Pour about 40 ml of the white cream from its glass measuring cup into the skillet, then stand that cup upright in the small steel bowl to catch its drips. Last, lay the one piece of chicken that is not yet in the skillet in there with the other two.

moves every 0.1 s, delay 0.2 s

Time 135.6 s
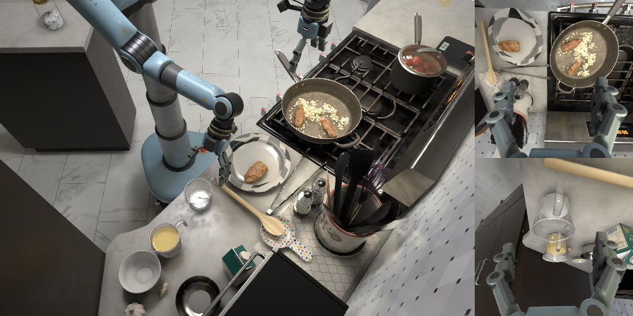C558 R472725377467584457583504444104e425669446 L543666437499600500565500576104e497636495

R500500499498504499500
hold
hold
hold
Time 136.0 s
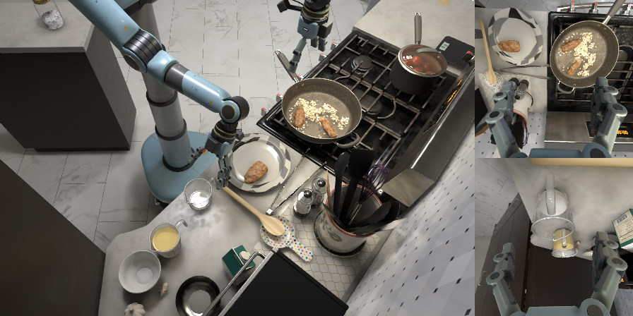C558 R473726376462582456575500434104e428665443 L543666437499600500565501576104e497636495

R498503499
R495507496
R491515491
R489520488
R488522488
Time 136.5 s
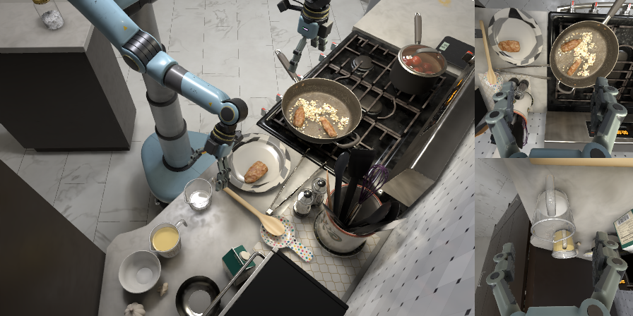C558 R472728375462582456576500434104e428665443 L544666437499600500565501576104e497636495

R490520489
R492517490
R493514491
R493512493
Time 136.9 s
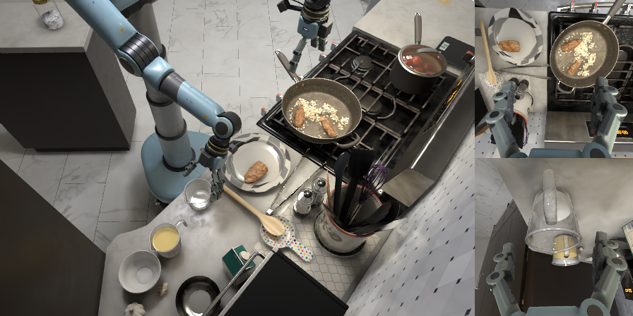C558 R467737370462582457575500434104e427664438 L543666437499600500565501576104e497636495

R495509495
hold
R499501500
hold
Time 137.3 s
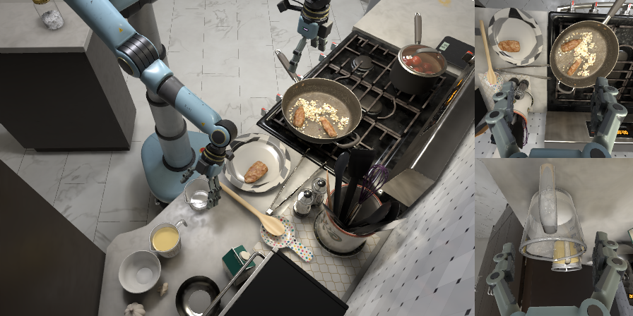C558 R465742367462582457576500435104e427661434 L543666437499600500565501576104e497636495

R500500501500500500460
R500499500500500500460
R500499500500500500460
R500500500500500500460
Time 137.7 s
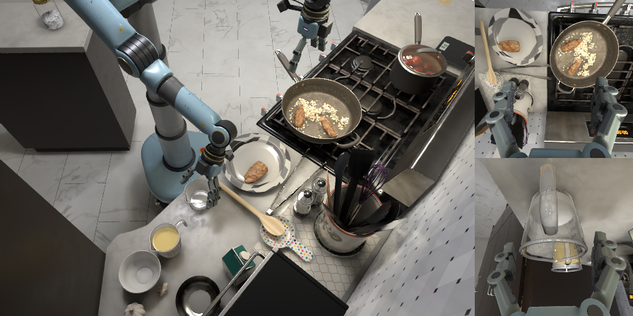C558 R465742367462582456576500435097e427661434 L543666437499600500565501576104e497636495

R500500500500500500490
R500500500500500500490
R500500500500500499490
hold
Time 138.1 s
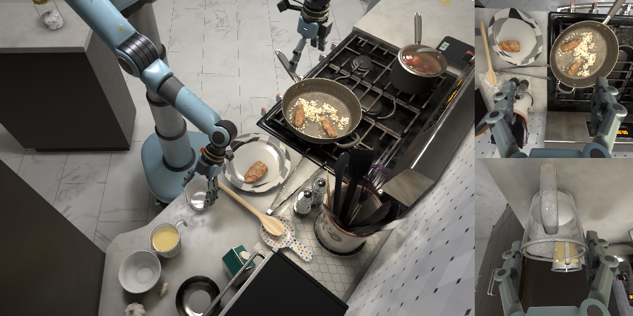C558 R465742367462582457576500434086e428661434 L543666437499600500565501576104e497636495

hold
hold
hold
hold
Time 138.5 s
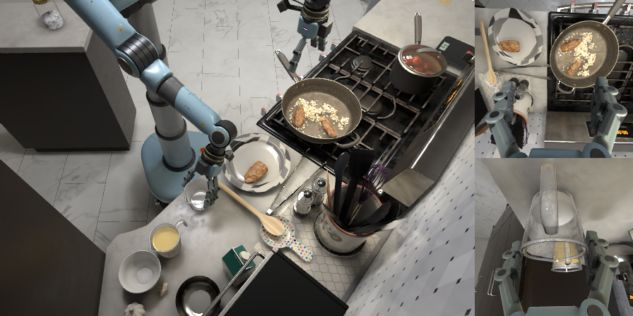C558 R465742367462582457576500435086e427661434 L543666437499600500565501576104e497636495

R500495500
R501488500
R502478500500498500500
R505471501500496501500
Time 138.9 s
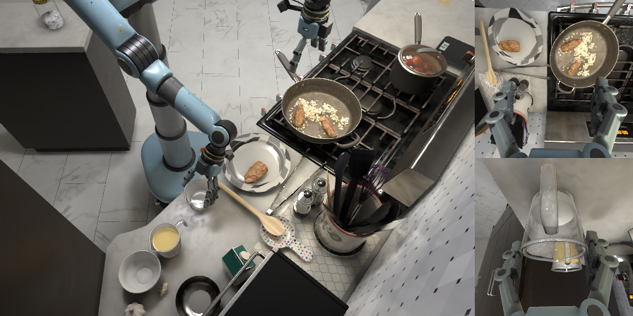C558 R465741367463582457576500435086e427662435 L544666436499600500565501576104e497636495

R515467502500491500500
R526466503499484500500
R536465503499477500500
R542465503499474500500
